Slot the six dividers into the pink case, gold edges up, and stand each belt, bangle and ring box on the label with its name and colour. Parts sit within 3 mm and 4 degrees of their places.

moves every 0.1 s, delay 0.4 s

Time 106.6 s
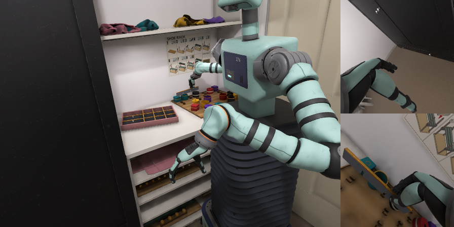C523 R533621646500600500453500588000t512533604i518545605m503545605e607575585 L504607376500600500597500524081t513510603i518411604m503410605e592584353

R475498485500492501500
R468497480500489501500
R462498476500486501500
R458498474500485501500
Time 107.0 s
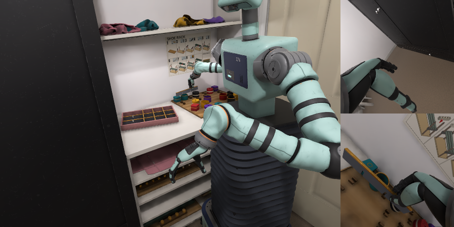C523 R530621644500600500449500586000t512533604i518545605m503545605e606575586 L504607376500600500597500524081t513510603i518411604m503410605e592584353

R457497473500485501500
R457497473500485502500e475507508
R457497474500485502500e473507508
R457497474500485502500e471505509
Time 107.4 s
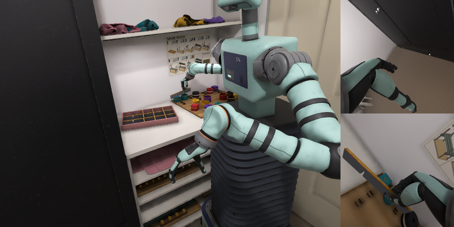C523 R513621633499600500433499574000t513533604i518545605m503545605e599577590 L504607376500600500597500524081t513510603i518411604m503410605e592584353

R457497473499485501500e470503509
R458497473499485501500
R458497473499485502500
R457497473499485502500
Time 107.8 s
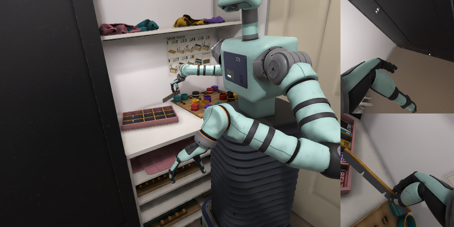C523 R494620621497600500418497557000t513533604i518545605m503545605e587579594 L504607376500600500597500524081t513510603i518411604m503410605e592584353

R457497474500485502500
R458497474500485501500
R458496473499485501500
R458496473499485502500e459503494
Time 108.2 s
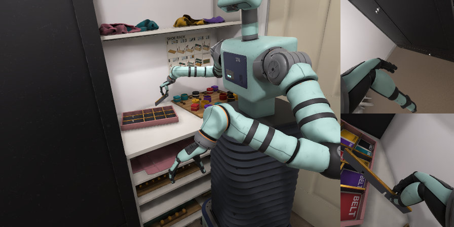C523 R474620609496600498407497536000t513533604i518545605m503545605e571580597 L504607376500600500597500524081t513510603i518411604m503410605e592584353

R457497473499485502500e458505490
R458498473499485501500e456503488
R458500474499486501500
R458503473499487502500
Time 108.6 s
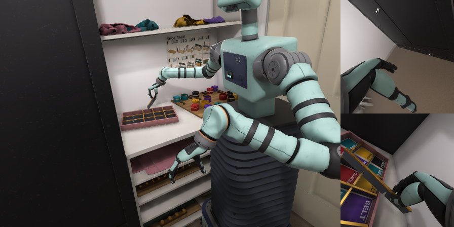C523 R455619597495600497401495514000t513533604i518545605m503545605e553580596 L504607376500600500597500524081t513510603i518411604m503410605e592584353

R460507474499488502500
R464511477499490501500
R474512482499494501500
R484511488500497501500
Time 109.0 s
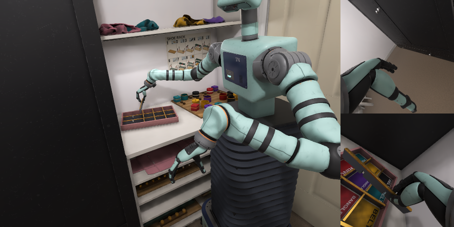C523 R435620585495600495400494492000t513533604i518545605m503545605e533581589 L504607376500600500597500524081t513510603i518411604m503410605e592584353

R493507494
hold
hold
hold
